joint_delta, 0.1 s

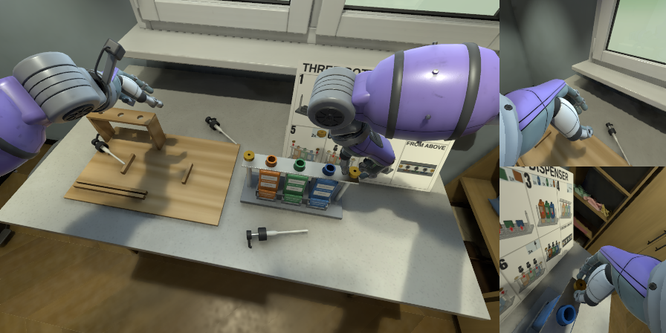R joints 111 36 -109 106 73 -107 164, 448 -214 156, -1 -1 -100, -5 -100 1, 21, tips 15 28 124, 24 64 125, 6 63 125, -10 43 56. L joints 68 64 -52 119 29 -67 114, 563 246 243, 44 -44 -78, -71 -71 0, 34, tips 15 -22 125, 24 -71 125, 7 -71 125, -10 -40 66. Torso joints 457. Base. Head 3 54. Camera 147 4 573, 58 3 -81, 5 -100 0

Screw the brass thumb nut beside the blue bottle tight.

R522517485544470518446504t500499500i500503500m500503500r500500500 L499500500501499500501501t500500500i500500500r500500500 B500500500 E500500
